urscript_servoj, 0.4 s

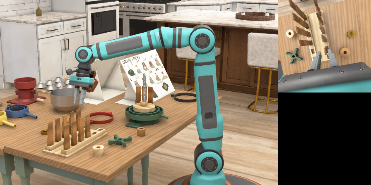R joints -16 1 103 18 70 107, 645 235 172, 3 31 -95, 99 -12 0, 23. Camera -358 1987 798, 35 -89 -28, -93 -37 0
servoj([-0.2796, 0.0137, 1.7979, 0.3161, 1.2186, 1.8747])
rq_move(202)

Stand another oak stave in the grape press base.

servoj([-0.2789, 0.0166, 1.8155, 0.3196, 1.1992, 1.8671])
